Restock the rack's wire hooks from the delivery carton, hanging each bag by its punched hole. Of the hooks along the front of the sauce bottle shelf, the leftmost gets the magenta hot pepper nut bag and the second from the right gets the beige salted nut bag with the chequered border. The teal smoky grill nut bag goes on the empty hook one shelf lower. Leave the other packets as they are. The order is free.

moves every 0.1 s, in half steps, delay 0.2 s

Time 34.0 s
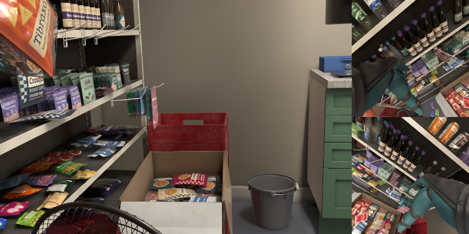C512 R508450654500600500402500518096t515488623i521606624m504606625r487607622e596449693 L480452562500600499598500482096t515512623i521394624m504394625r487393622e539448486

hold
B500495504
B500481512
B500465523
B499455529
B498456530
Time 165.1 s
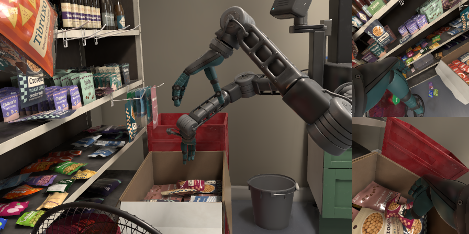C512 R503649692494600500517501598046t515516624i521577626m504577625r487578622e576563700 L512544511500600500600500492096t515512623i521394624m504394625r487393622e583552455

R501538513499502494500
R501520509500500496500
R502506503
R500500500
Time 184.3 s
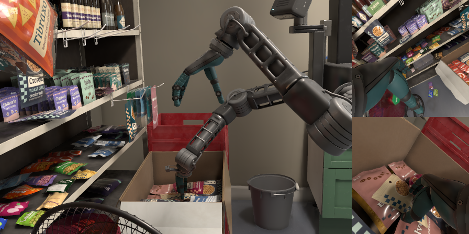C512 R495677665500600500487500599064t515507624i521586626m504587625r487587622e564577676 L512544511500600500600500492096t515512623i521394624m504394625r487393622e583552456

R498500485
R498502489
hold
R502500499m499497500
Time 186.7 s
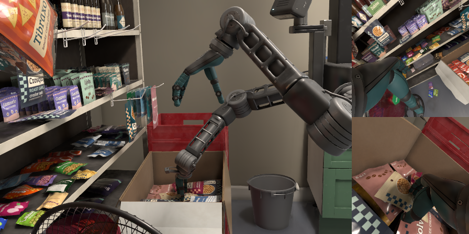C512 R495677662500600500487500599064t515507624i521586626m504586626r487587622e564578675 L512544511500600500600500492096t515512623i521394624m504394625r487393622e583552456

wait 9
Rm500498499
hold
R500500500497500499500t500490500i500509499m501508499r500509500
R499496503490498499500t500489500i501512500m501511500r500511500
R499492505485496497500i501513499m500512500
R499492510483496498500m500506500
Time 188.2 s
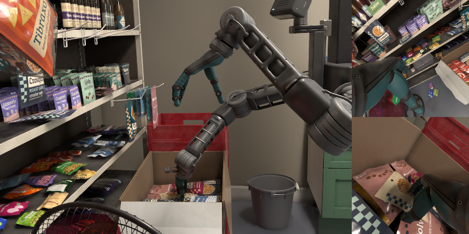C512 R495677662500600499487501599073t515503625i521591625m504591625r487592622e564577676 L512544511500600500600500492096t515512623i521394624m504394625r487393622e583552456

R498492513485494497500i500501500m500501500
R498494517488494500500i500498500
R498498520493496500500
R496500521495498499500i500498500
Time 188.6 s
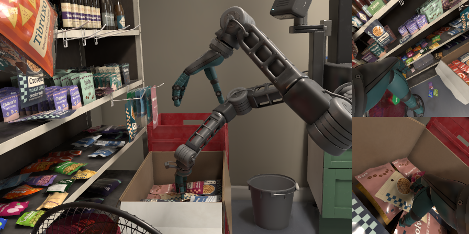C512 R495675664502599487483513598088t515496624i521600625m504599625r487598622e566575683 L512544511500600500600500492096t515512623i521394624m504394625r487393622e583552456

R494500522497498499500
R497502523
R497504523
R498504520
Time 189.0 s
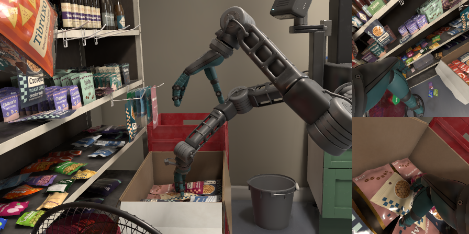C512 R494675669503599484481516597087t515496624i521598625m504598625r487598622e568575685 L512544511500600500600500492096t515512623i521394624m504394625r487393622e583552456

R497504515
R498502508
hold
R500500500
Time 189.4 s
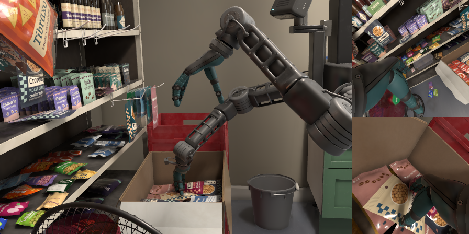C512 R494676672503599484481516597087t515496624i521597625m504598625r487598622e568576686 L512544511500600500600500492096t515512623i521394624m504394625r487393622e583552456

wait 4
R500502500
R500506500
R500508500
R500508500
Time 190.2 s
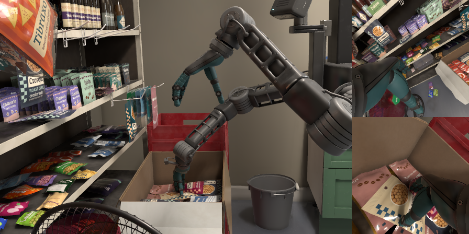C512 R494677673503599484481516597087t515496624i521597625m504598625r487598622e568576686 L512544511500600500600500492096t515512623i521394624m504394625r487393622e583552456

R500510500
R501510502
R503508501
R500508500
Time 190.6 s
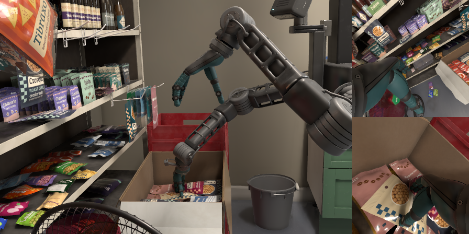C512 R494679673503599484481516597087t515496624i521597625m504598625r487598622e568577685 L512544511500600500600500492096t515512623i521394624m504394625r487393622e583552456

R500510500
R500510500
hold
Rt499500500
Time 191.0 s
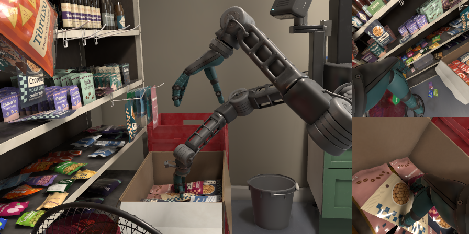C512 R494680673503599484481516597087t515496624i521597625m504598625r487598622e568578684 L512544511500600500600500492096t515512623i521394624m504394625r487393622e583552456

R500502500
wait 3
Ri499500501
hold
hold
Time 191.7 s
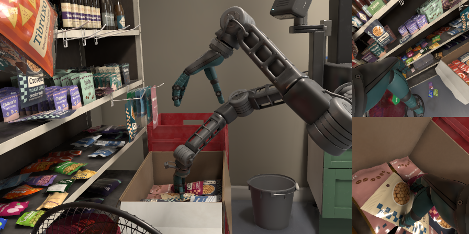C512 R494681673503599484481516597087t515496624i521598625m504598625r487598622e568578684 L512544511500600500600500492096t515512623i521394624m504394625r487393622e583552456

Ri500499500
Rt500501501
hold
hold
hold
